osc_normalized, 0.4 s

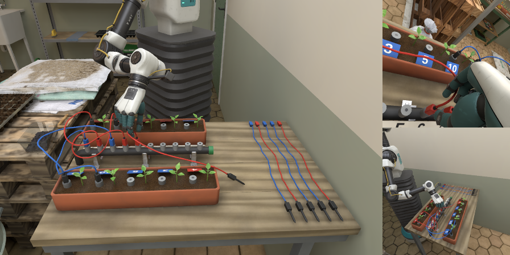R 393 -500 132, 3 -4 -100, 48 -88 5, 12, tips 15 29 124, 15 68 126, 6 44 77, -10 41 64, -22 40 58. Base. Camera 1033 -824 586, -63 56 -53, 66 76 1

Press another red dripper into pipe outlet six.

[0.021, 0.010, 0.210, -0.053, -0.030, -0.081, 0.78, 0.000, 0.006, 0.000, 0.000, -0.019, 0.000, 0.000, -0.001, -0.014, 0.001, -0.007, 0.011, 0.004, -0.007, 0.008, 0.000, 0.000, 0.000]
